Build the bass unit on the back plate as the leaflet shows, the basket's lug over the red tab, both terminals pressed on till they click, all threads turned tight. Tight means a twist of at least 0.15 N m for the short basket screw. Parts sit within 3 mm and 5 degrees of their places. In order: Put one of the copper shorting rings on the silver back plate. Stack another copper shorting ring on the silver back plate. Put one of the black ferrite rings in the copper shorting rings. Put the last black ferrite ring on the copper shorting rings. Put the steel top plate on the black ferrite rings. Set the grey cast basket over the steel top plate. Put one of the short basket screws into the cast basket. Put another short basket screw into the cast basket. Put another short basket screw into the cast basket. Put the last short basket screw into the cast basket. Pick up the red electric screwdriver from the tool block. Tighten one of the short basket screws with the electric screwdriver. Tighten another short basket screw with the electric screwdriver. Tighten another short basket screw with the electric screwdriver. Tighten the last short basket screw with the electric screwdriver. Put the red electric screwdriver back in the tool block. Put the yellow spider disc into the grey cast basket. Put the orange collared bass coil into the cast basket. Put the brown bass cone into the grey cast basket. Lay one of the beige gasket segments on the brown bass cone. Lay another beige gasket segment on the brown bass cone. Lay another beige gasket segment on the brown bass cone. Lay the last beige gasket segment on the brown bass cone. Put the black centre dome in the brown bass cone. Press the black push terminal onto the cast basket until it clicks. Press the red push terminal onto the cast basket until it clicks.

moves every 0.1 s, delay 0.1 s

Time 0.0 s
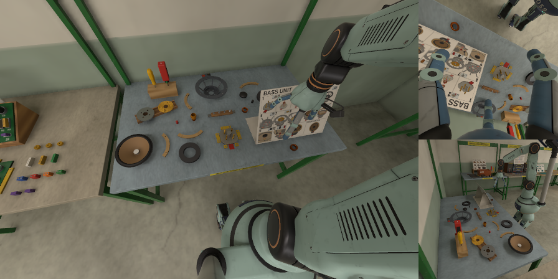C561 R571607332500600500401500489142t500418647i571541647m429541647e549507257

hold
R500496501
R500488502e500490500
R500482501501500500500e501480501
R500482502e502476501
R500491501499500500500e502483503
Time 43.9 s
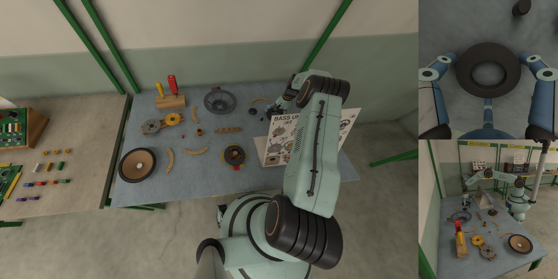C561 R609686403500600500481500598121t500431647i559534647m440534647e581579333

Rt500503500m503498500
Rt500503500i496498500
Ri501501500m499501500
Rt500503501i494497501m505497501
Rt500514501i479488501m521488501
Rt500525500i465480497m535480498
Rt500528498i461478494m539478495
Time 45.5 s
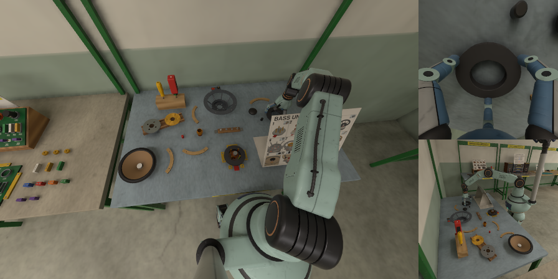C561 R607684402500600500481500598112t500437647i555531647m444532647e579574332

R465470488
R459472485
R456474482
R457478479
R457481477
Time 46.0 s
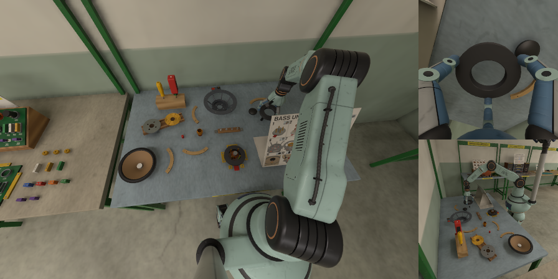C561 R589671396501600501481500598112t500437647i555531647m444532647e569557328

R456483475
R457486473
R458488471
R459490468i462480494m538480495
R461492466
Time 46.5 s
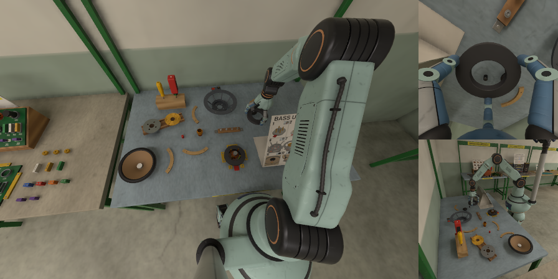C561 R563663380501600501481499598112t500437647i555532647m444532647e554537317

R463494465
R464496463
R466499460
R469500458
R473502456
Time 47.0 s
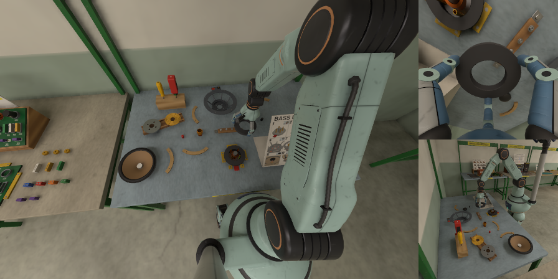C561 R543662359500600500481500598112t500437647i555532647m444532647e545528307

R477504454
R483506453
R488507455
R493507463
R496506472
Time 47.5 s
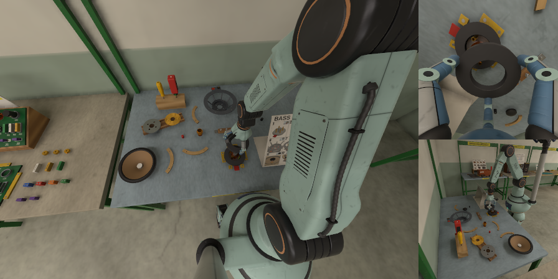C561 R533665335500600500481500598112t500437647i555532647m444532647e540523300

R498508484
R500509495
R500506499
R500501500
Ri461480494m539480495
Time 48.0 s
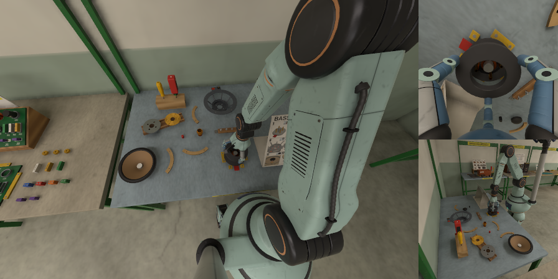C561 R532670328500600500481500598112t500437647i555532647m444532647e539525302

hold
hold
R500501500
R500503500
R500504501
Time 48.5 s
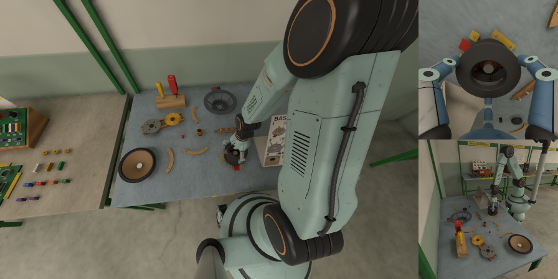C561 R532671329500600500481500598112t500437647i555532647m444533647e538525303

R500504501500500499500
R500504500
R500503500
R500503500
R500504500
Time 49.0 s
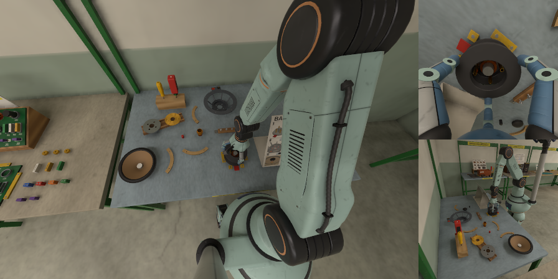C561 R532674329501600500481500598112t500437647i555532647m444533647e538528306

R500504500
R500504500
R500503500
R500503499i461481494m539481495
R500504499
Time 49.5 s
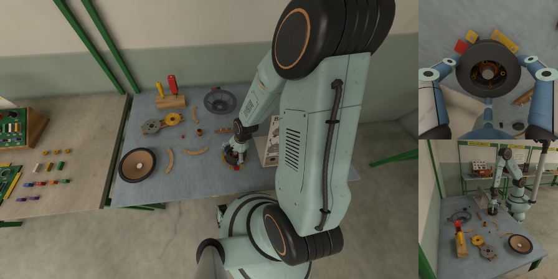C561 R532677329501600500481500598112t500437647i555532647m444533647e537529308

R500504500
R500504501
R500504500
R500504499
R500503499
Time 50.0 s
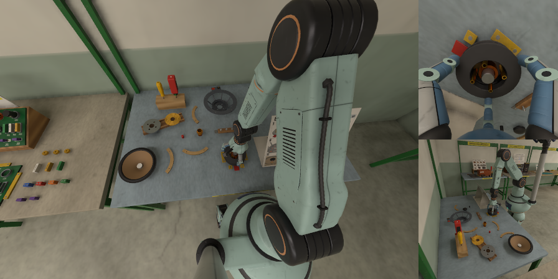C561 R532680329501600500481500598112t500437647i555532647m444533647e537532311

R500501500
R500498500
hold
hold
hold
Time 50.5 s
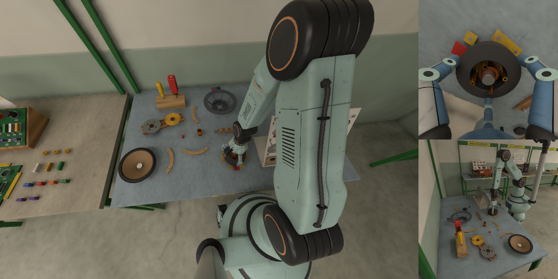C561 R532680329501600500481500598112t500438647i555532647m444533647e536533312

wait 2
R500500500t500520500i468484497m532485498
Rt500508501i488494501m512494501
Rt500499500i501500500m499500500
Rt500497500i503501500m498501500
Rt500495500i504502501m496502501
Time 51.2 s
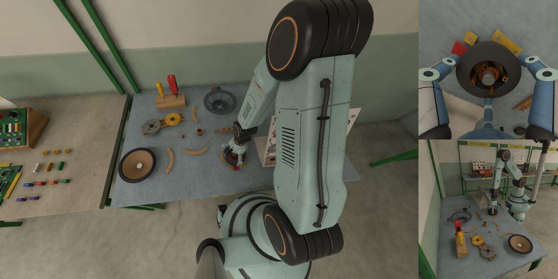C561 R532681329501600500481500598116t500435647i557533647m441534647e536533312

Rt500490500i509505500m491505500
Rt500490500i507504500
Rt500494499m497501499
hold
hold
